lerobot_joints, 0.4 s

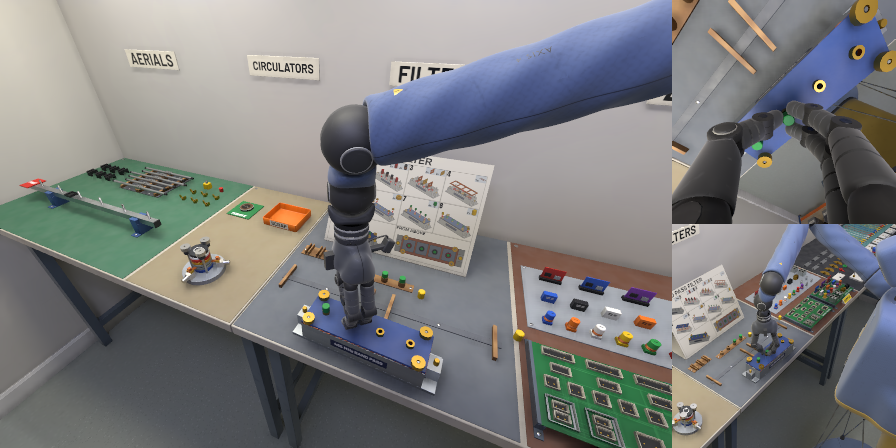R joints 116 7 -105 119 -69 23 -15, 522 124 91, -8 -5 -100, -80 -60 10, 2, tips 0 -12 177, 15 12 178, -15 13 178. Torso joints 596. Camera 140 26 578, 78 27 -57, 32 -95 0
{"j1.pos": 116.4, "j2.pos": 6.8, "j3.pos": -104.8, "j4.pos": 118.7, "j5.pos": -68.7, "j6.pos": 22.8, "j7.pos": -15.4, "grip.pos": 1, "thumb_x.pos": 0.0, "thumb_y.pos": -11.8, "thumb_z.pos": 176.7, "index_x.pos": 15.2, "index_y.pos": 12.4, "index_z.pos": 178.0, "middle_x.pos": -15.2, "middle_y.pos": 12.9, "middle_z.pos": 177.8, "t1.pos": 596.1}

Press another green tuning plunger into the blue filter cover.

{"j1.pos": 116.4, "j2.pos": 6.8, "j3.pos": -104.8, "j4.pos": 118.6, "j5.pos": -68.7, "j6.pos": 22.8, "j7.pos": -15.5, "grip.pos": 10, "thumb_x.pos": 0.0, "thumb_y.pos": -19.2, "thumb_z.pos": 176.6, "index_x.pos": 15.2, "index_y.pos": 17.6, "index_z.pos": 178.0, "middle_x.pos": -15.2, "middle_y.pos": 19.0, "middle_z.pos": 177.9, "t1.pos": 596.1}
